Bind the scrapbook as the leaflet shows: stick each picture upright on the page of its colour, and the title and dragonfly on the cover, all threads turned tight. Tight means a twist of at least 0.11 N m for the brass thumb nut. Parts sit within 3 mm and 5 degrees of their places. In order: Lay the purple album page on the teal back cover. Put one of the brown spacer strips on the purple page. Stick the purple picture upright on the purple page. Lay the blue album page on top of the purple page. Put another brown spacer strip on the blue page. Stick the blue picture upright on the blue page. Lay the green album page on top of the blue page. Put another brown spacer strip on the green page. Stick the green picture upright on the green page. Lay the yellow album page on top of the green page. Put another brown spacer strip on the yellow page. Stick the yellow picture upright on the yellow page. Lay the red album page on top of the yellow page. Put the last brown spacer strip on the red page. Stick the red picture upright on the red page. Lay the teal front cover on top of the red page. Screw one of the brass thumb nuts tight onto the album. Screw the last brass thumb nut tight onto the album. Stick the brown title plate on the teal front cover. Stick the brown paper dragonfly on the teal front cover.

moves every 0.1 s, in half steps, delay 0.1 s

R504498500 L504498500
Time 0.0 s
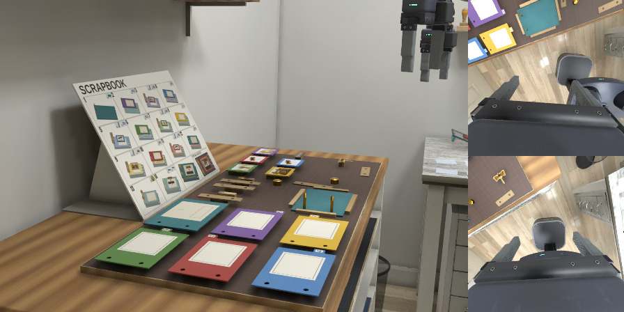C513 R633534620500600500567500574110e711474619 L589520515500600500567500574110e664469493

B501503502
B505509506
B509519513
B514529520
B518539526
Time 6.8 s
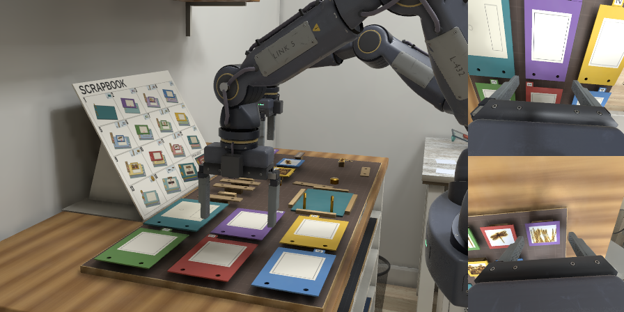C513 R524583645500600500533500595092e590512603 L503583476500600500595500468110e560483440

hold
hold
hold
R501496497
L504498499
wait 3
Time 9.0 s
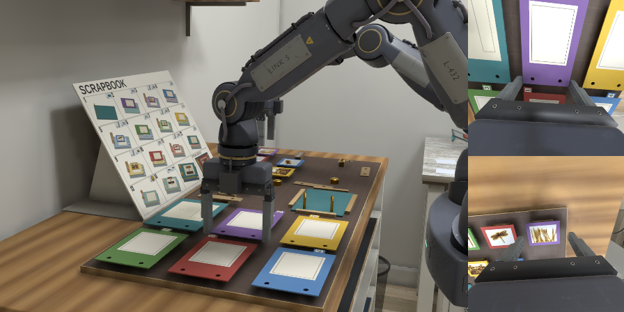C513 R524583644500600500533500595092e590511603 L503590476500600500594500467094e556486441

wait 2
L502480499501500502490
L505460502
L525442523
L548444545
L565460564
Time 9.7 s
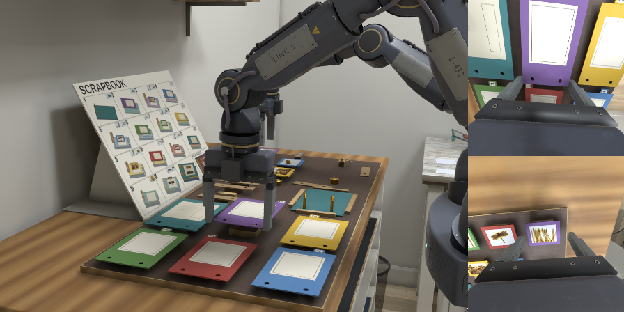C513 R524583644500600500533500595092e590511603 L506582479499600500594501467094e563481441

L575480573
L579494578
L579498578
L584500581
L583500579
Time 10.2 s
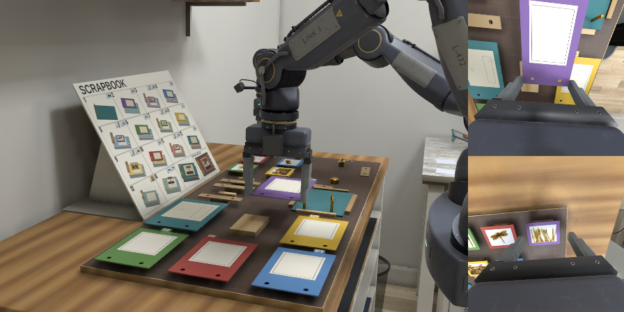C513 R524583644500600500533500595092e590511603 L525578498499600500594501467094e567477447

L579500578
R501498497 L575502575
L558510556
L537520532
L515516514
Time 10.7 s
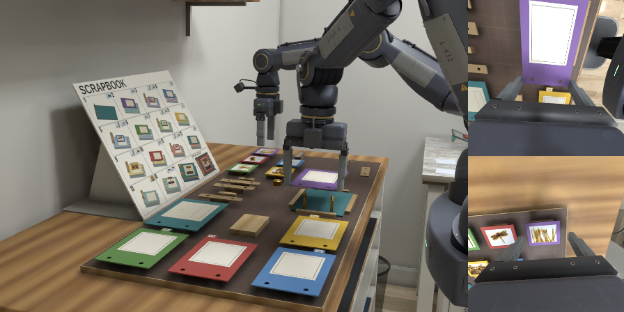C513 R524583645500600500533500595092e590511603 L543580516499600500594501467094e567477457

hold
hold
hold
L501498497
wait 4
L501502497
L501506497
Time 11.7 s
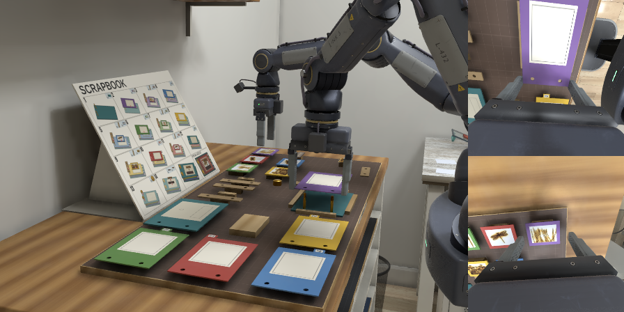C513 R524583644500600500533500595092e590511603 L544582517499600500594501467094e567477457

L501510497
L502510499
L502510499
L502508499
L501504497
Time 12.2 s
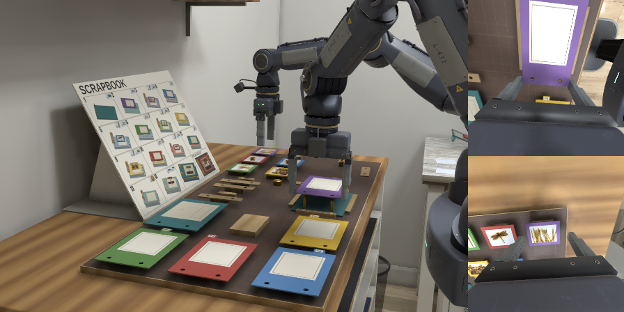C513 R524583644500600500533500595092e590511603 L544584517500600500594500467094e565478459

hold
hold
hold
L501510497
L502522499
L502530499
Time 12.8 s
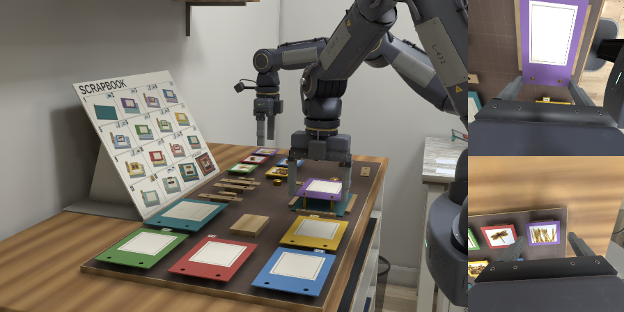C513 R524583644500600500533500595092e590511603 L544587517500600500594500467094e564478460

L502528499
L501520497
L501512497500500500510
L501508497500500500509
hold
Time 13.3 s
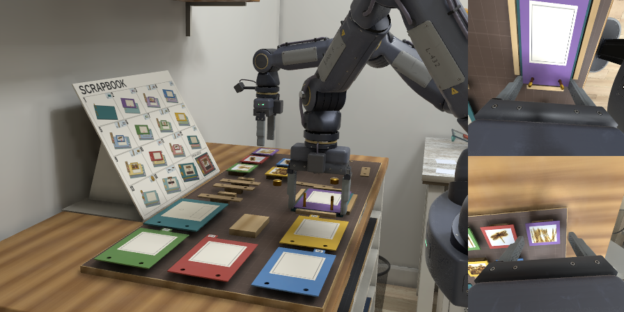C513 R524583644500600500533500595092e590511603 L544592517500600500594500467094e562480462

hold
hold
hold
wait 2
L504482499
L499460498500500500505
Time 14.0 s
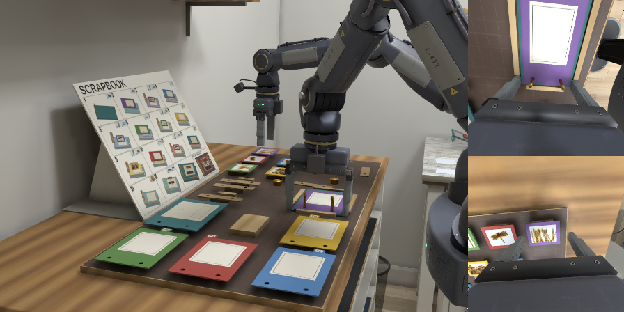C513 R524583644500600500533500595092e590511603 L544592517500600500594500467103e563480462

L480440503
L455436510
L428452517
L406474521
L395492522
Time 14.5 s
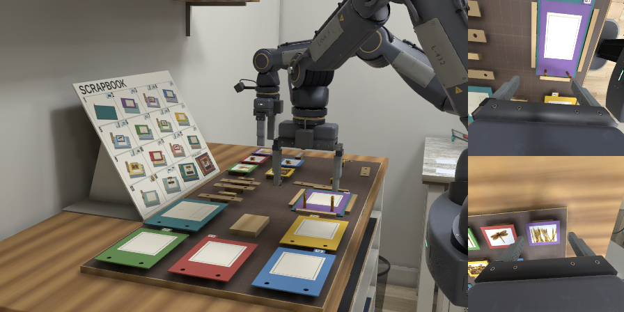C513 R524583644500600500533500595092e590511603 L533579520500600500594500467108e561480460

L391496522
L395500522
L394500523
L400504523
L407510520
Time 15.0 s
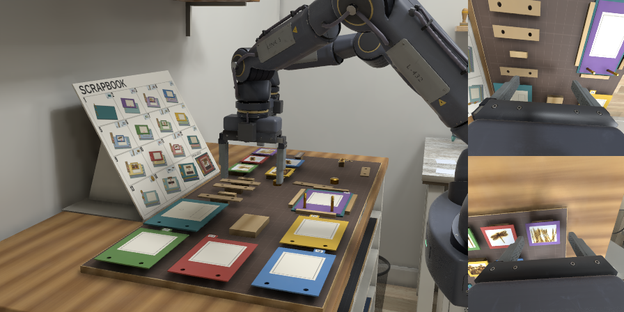C513 R524583645500600500533500595092e590511603 L505578526500600500594499467108e549493469

L438522511
L472528506
L494520500
hold
hold
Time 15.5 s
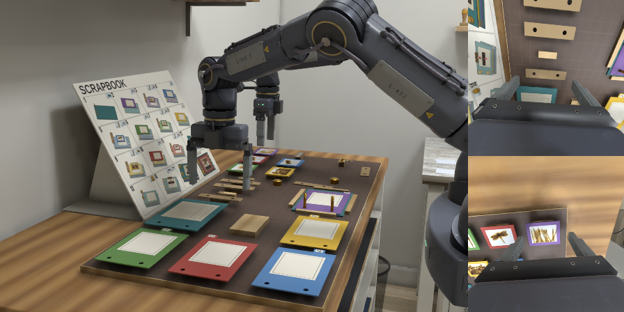C513 R524583644500600500533500595092e590511603 L494583529500600500594500467108e544500473

hold
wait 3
L502510499
L502520499
L502526499
L501522497
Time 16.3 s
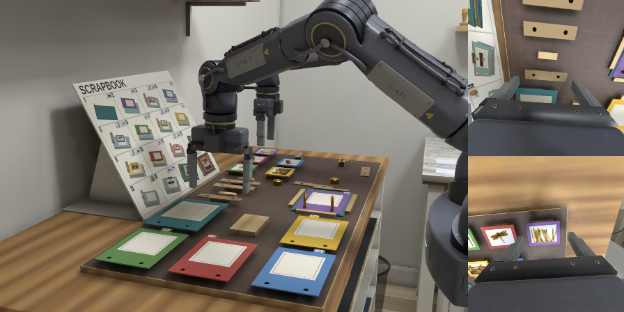C513 R524583645500600500533500595092e590511603 L494586529500600500594500467108e543501474

L501518497
L501510497500500500480
L502506499
hold
hold
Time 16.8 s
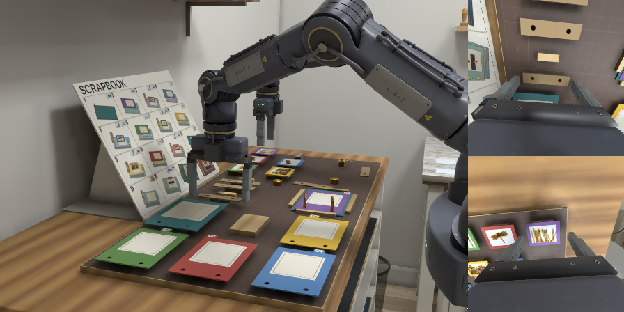C513 R524583644500600500533500595092e590511603 L494590529500600500594500467108e542502474

hold
hold
hold
hold
L501482497500500500490
L505464496
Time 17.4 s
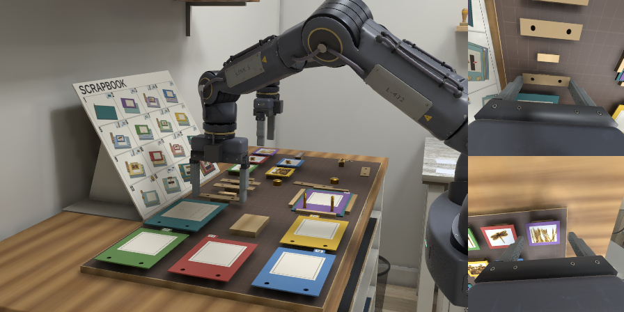C513 R524583645500600500533500595092e590511603 L494589529500600499594500467094e543502474

L525448493
L552444486
L578458481
L594478477
L601492475
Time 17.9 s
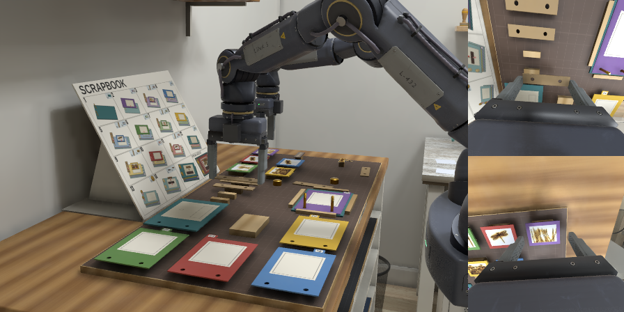C513 R524583644500600500533500595092e590511603 L508579525499600500594500467094e552489467

L599496475
L604498476
L599500475
L598500476
L594502477
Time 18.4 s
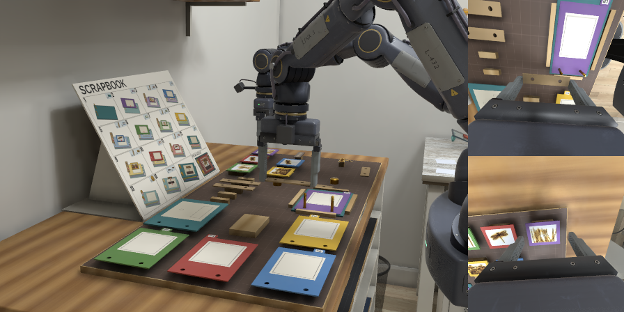C513 R524583644500600500533500595092e590511603 L534578520500600500594500467094e563479459

L570510482
L542516487
L519514493
hold
hold
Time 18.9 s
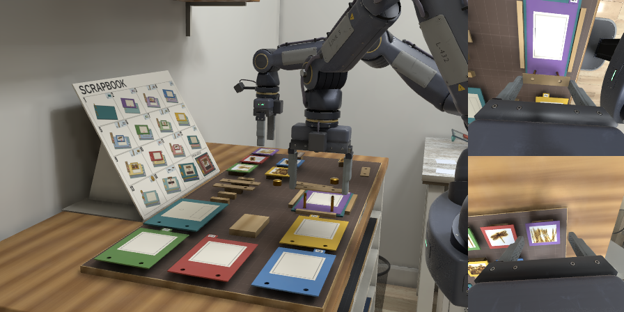C513 R524583644500600500533500595092e590511603 L544581517500600499594500467094e567477458

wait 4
L502502499
L502506499
L502510499
L502510499
L501510497
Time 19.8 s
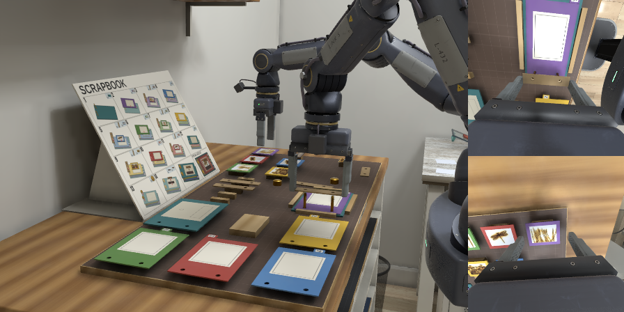C513 R524583644500600500533500595092e590511603 L544583517500600499594500467094e566477459

L501508497
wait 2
L502500499
hold
R501500497
R504510492 L501510497
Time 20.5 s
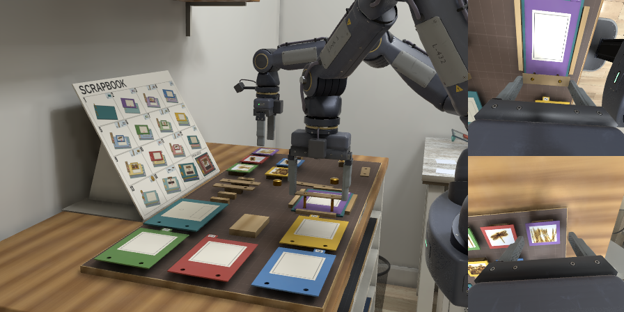C513 R524583644500600500533500595092e590511603 L544584517500600499594500467094e566478459

R504520488 L501520497
R502524489 L501526497
R502524493 L502526499
R501518497 L501520497
R502510499502500499479 L501512497503500501510
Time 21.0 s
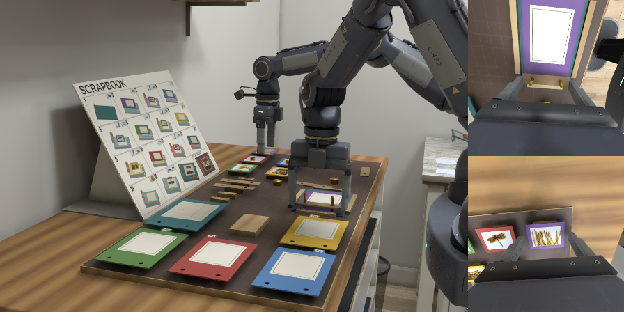C513 R524589643500600500533500595092e590512603 L544590517500600499594500467094e563479462

L501506497502500499508
R501500497 L501502497500500500500
R501500497
L502500499
hold
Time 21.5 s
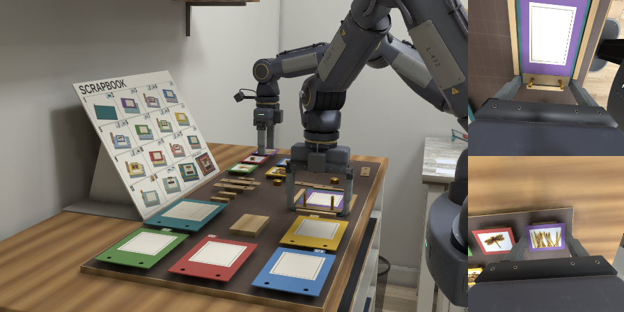C513 R524589643500600500533500595078e589512603 L544591517500600500594500467102e563480462

hold
hold
R502498499500500500490
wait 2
R503480497 L501480497
R505460490 L500460494500500500506
R510444462 L496442476
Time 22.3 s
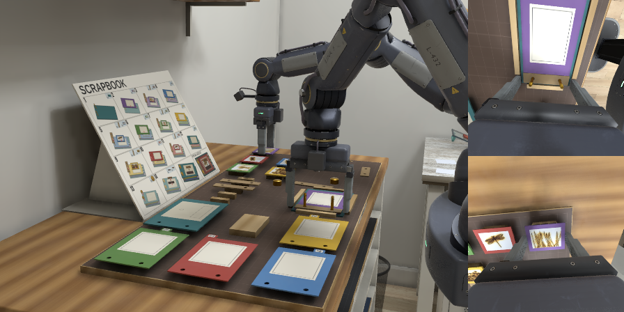C513 R524586643500600500533500595077e590510603 L544588517500600500594500467102e564479460

R518446430 L490438453
R523462405 L481452424
R528482394 L477476404
R529496390 L473492395
R529498390 L473498393
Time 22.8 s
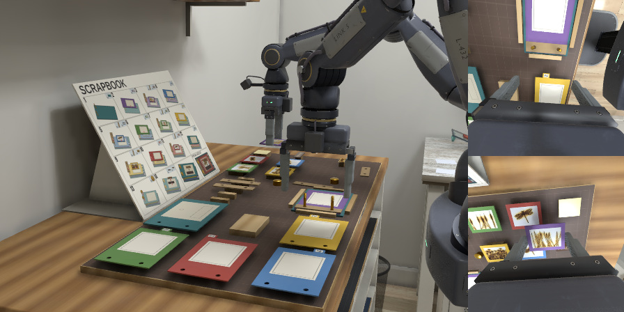C513 R530578620500600501533499595077e599492593 L539578498500600500594500467108e574474444

R529498390 L473500395
R530498392 L475500394
R531498389 L475498392
R530498392 L474498397
R529498390 L473498395
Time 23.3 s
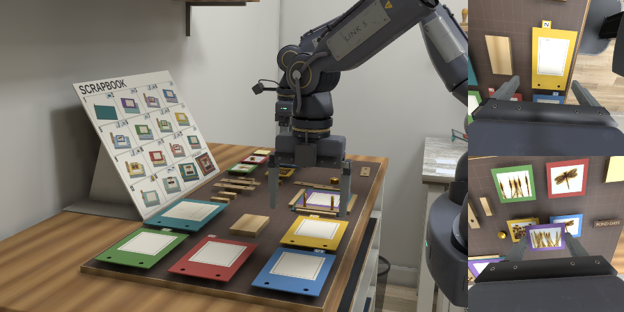C513 R537578591500600501533499594077e606482584 L532578470500600500594500467108e582473433

R528498393e515480476 L474500397
R528500394e512484474 L474500397
R530500392 L473498395
R530498392 L474498397
R529498390 L474500397
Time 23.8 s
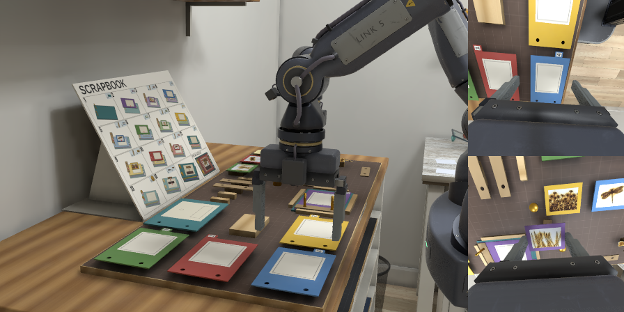C513 R544579563500600501533499594077e609477576 L524578443500600500594500467108e586473429

R530500392 L476506402
R529502396 L480510414
R527512408 L487522441
R523524426 L495528474
R512536457 L500522494
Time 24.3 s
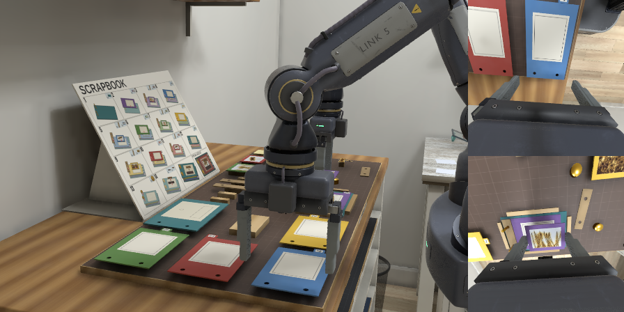C513 R551581538500600501533499594077e607475566 L519583425500600500594500467108e581476426

R505538485
R503526501
R503510501
hold
hold
hold
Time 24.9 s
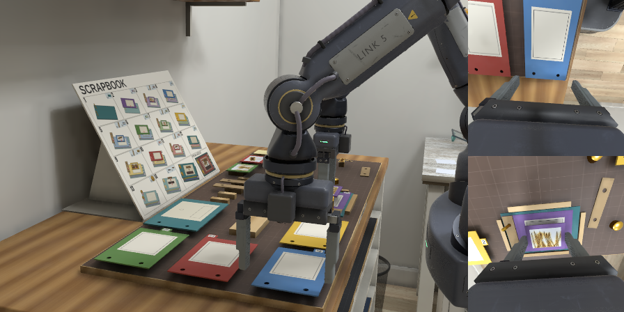C513 R551587536500600500533499595077e603477564 L520584425500600500594500467108e581476426

hold
R501498504 L501498504
hold
R503500503 L503498503
hold
hold
R503498501
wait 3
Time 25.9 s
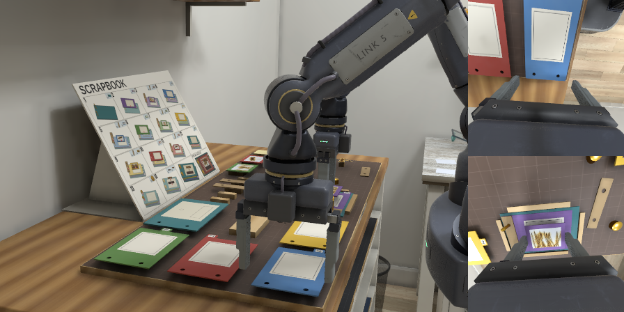C513 R551587537500600500533499595077e603477565 L520584425500600500594500467108e581476426

R499506498
R499512496
R499516498
R502514499498500501500
R503512501
R503506501500500500510
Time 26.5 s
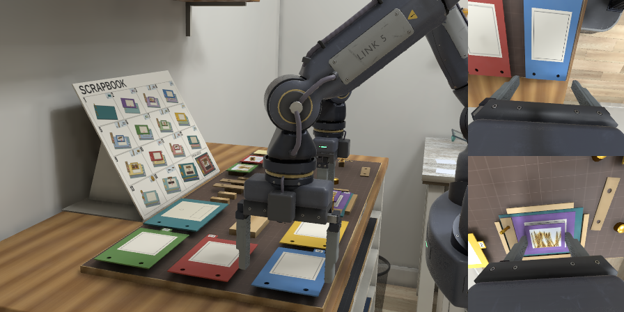C513 R551590536500600500533500595077e601478564 L520584425500600500594500467108e581476426

R503502501500500500508
hold
hold
hold
hold
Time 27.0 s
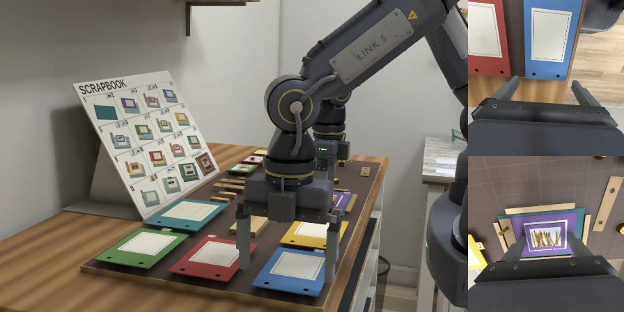C513 R551591536500600500533500595085e601478564 L520584425500600500594500467108e581476426

R503498501
R503488501
R503480501501500502471
R502482499 L503508501
R503490501500500500500 L503518501
R501498502 L503524501
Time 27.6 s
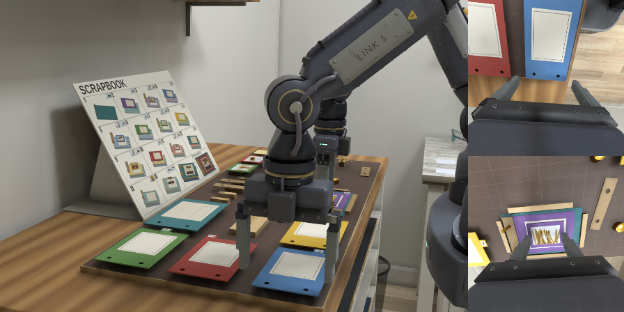C513 R551588536500600500533500595056e603477564 L520585425500600500594500467108e580476426

R501504502 L503522501
R503510501 L503516501
R504512501 L503510501500500500480
R503512501
R503510501 L503502501
